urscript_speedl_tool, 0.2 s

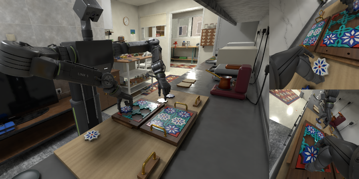R -61 335 636, 1 100 1, 87 -1 49, 35, tips 12 6 105, 13 71 105, 5 37 58, -8 34 52, -18 34 46. L 160 345 790, 0 100 -1, -29 1 96, 43, tips 13 -1 104, 13 -77 106, 5 -37 62, -9 -34 56, -18 -32 50. Base. Camera 1294, -2 34 94, 100 5 0

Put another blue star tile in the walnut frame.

speedl(in_tool([-0.002, -0.001, 0.011, -0.02, 0.02, 0.00]), a=5) # right
rq_move(191) # right
set_thumb([0.000, 0.000, 0.000]) # right
set_index([0.000, 0.000, 0.000]) # right
set_middle([0.000, 0.000, 0.000]) # right
set_ring([0.000, 0.000, 0.000]) # right
set_little([0.000, 0.000, 0.000]) # right
speedl(in_tool([0.003, 0.003, 0.027, 0.00, 0.00, 0.00]), a=5) # left
rq_move(121) # left
set_thumb([0.000, 0.000, 0.000]) # left
set_index([0.000, 0.000, 0.000]) # left
set_middle([0.000, 0.000, 0.000]) # left
set_ring([0.000, 0.000, 0.000]) # left
set_little([0.000, 0.000, 0.000]) # left
set_base([0.000, 0.000, 0.00])
